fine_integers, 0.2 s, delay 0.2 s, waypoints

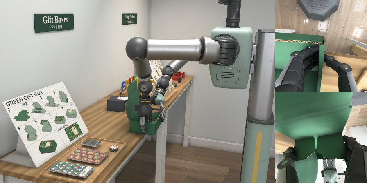R 462 -99 816, 7 71 -70, -100 10 -1, 126, tips 0 -84 140, 23 63 146, 0 69 149, -23 69 148. L 443 101 808, 0 -1 -100, -7 100 -1, 4, tips 0 10 142, 23 -12 145, 0 -11 145, -23 -11 145. Base. Camera -15 1545 1408, 32 -91 -25, -94 -33 2
46206,-9873,81613,-16588,18211,6873,12610,0,-8444,14036,2303,6315,14646,0,6859,14867,-2303,6920,14783,44319,10092,80768,1057,-31390,182,381,0,1014,14227,2303,-1158,14527,0,-1137,14530,-2303,-1114,14524,0,0,0

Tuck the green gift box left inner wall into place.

46254,-9862,81585,-16629,18232,6919,12046,0,-7149,14625,2303,5214,14784,0,6551,14988,-2303,6530,14907,44109,10355,79944,1058,-31241,3250,0,0,-288,13702,2303,-406,14255,0,-356,14261,-2303,-329,14266,23,-15,-1
